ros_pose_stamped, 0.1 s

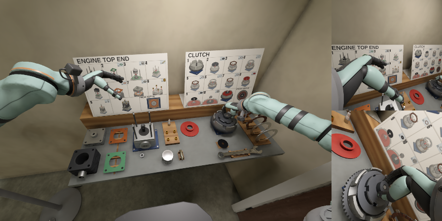R 524 -421 930, 5 -11 -99, 94 33 1, 23, tips 13 21 104, 18 57 105, 4 56 105. L 479 87 1195, 6 -78 -63, -100 -4 -4, 81, tips 13 10 103, 18 -89 104, 3 -89 105. Base. Camera 106 -13 1447, 69 -11 -71, -14 -99 1
right_pose: {position: {x: 0.5235, y: -0.4212, z: 0.9300}, orientation: {x: 0.577, y: 0.814, z: -0.032, w: 0.053}}
right_gripper: {position: 0.0231}
right_thumb: {thumb_x: 0.0130, thumb_y: 0.0206, thumb_z: 0.1043}
right_index: {index_x: 0.0183, index_y: 0.0571, index_z: 0.1053}
right_middle: {middle_x: 0.0036, middle_y: 0.0555, middle_z: 0.1048}
left_pose: {position: {x: 0.4790, y: 0.0869, z: 1.1952}, orientation: {x: 0.643, y: -0.632, z: 0.326, w: 0.285}}
left_gripper: {position: 0.0806}
left_thumb: {thumb_x: 0.0127, thumb_y: 0.0103, thumb_z: 0.1033}
left_index: {index_x: 0.0178, index_y: -0.0890, index_z: 0.1043}
left_middle: {middle_x: 0.0034, middle_y: -0.0895, middle_z: 0.1053}
base: {forward: 0.0000, left: 0.0000, turn_left: 0.000}

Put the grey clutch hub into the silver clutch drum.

right_pose: {position: {x: 0.5229, y: -0.4206, z: 0.9186}, orientation: {x: 0.577, y: 0.814, z: -0.031, w: 0.054}}
right_gripper: {position: 0.0081}
right_thumb: {thumb_x: 0.0160, thumb_y: 0.0376, thumb_z: 0.0993}
right_index: {index_x: 0.0173, index_y: 0.0444, index_z: 0.1015}
right_middle: {middle_x: 0.0039, middle_y: 0.0508, middle_z: 0.1032}
left_pose: {position: {x: 0.4788, y: 0.0872, z: 1.1952}, orientation: {x: 0.643, y: -0.632, z: 0.326, w: 0.286}}
